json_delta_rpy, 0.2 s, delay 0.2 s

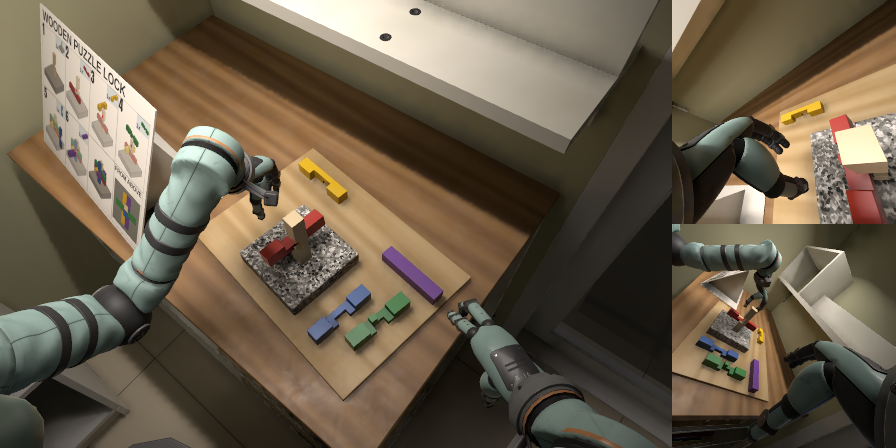R 482 -122 952, 16 25 -95, 52 80 30, 81, tips 13 -10 103, 18 89 104, 3 90 105. L 522 281 864, -8 -6 -99, -89 -45 10, 45, tips 13 -10 104, 18 -68 106, 3 -69 105. Base. Camera 270 -147 1507, 38 40 -84, 66 -75 -6

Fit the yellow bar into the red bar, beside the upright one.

{"left": {"position": {"x": 40.4, "y": 17.0, "z": -14.4}, "rotation": {"roll": 0.3, "pitch": -1.1, "yaw": -9.2}, "grip": 0.57}}
